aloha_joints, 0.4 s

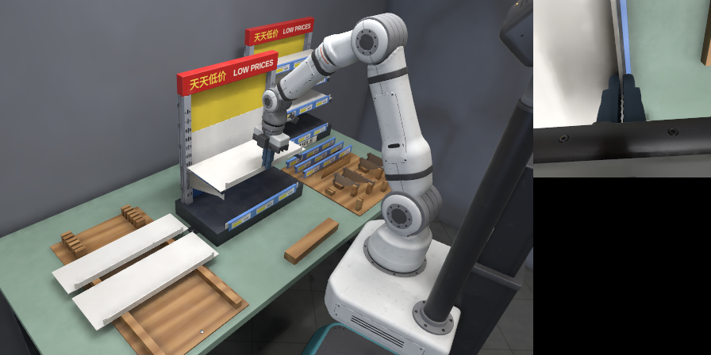R joints 13 23 115 5 41 -95, 523 -92 219, 3 5 -100, -98 21 -2, 3. Torso joints 450. Base. Camera -20 883 937, 40 -72 -57, -84 -53 8
[0.224, 0.394, 2.005, 0.088, 0.723, -1.650, 0.02, 0.450, 0.000, 0.000, 0.000]

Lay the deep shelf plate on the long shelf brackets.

[0.222, 0.421, 2.000, 0.092, 0.686, -1.657, 0.00, 0.450, 0.000, 0.000, 0.000]
